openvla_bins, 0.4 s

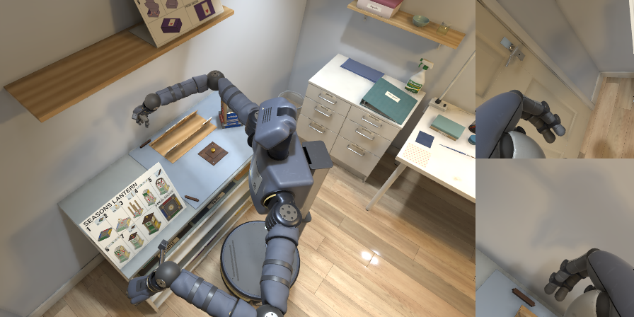R -483 -178 1549, -2 61 79, -82 -46 34, 26, tips 15 26 124, 24 67 125, 6 67 125, -10 40 67, -21 39 59. L -314 449 1023, -4 60 80, 99 -9 11, 25, tips 15 -27 124, 24 -67 125, 7 -67 125, -10 -41 66, -22 -39 59. Base. Camera 1415, 4 -61 -79

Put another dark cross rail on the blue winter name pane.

129 127 129 128 128 128 70 128 128 128 128 128 128 128 128 128 128 128 128 128 128 128 127 127 129 128 128 128 67 128 128 128 128 128 128 128 128 128 128 128 128 128 128 128 128 128 142
